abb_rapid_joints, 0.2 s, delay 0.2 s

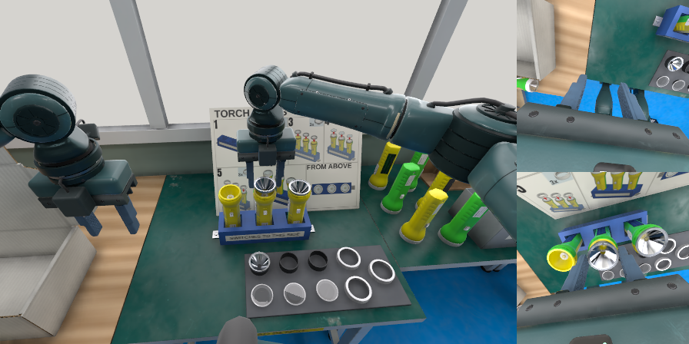R joints 88 17 -85 79 87 -94 62, 510 -48 188, 0 0 -100, 0 -100 0, 50. L joints 96 57 -89 122 97 -94 64, 379 216 221, 0 0 -100, -1 -100 0, 52. Torso joints 410. Base. Head -4 40. Camera 114 -6 548, 76 -5 -64, -7 -100 0
T_ROB_R: MoveAbsJ [88.1,17.3,-85.3,79.4,87.3,-93.9,61.8], vmax, fine, tool0;
T_ROB_R: g_MoveTo 49.7;
T_ROB_L: MoveAbsJ [96.3,57.2,-88.6,121.6,96.7,-93.8,64.3], vmax, fine, tool0;
T_ROB_L: g_MoveTo 51.9;
Set_torso [410.4];
Set_base [0.0,0.0,0.0];
Set_head [-4.0,40.0];

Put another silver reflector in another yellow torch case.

T_ROB_R: MoveAbsJ [86.7,17.4,-85.9,79.5,86.2,-92.6,61.8], vmax, fine, tool0;
T_ROB_R: g_MoveTo 46.8;
Set_base [0.0,-0.1,0.0];
Set_head [-3.9,40.1];
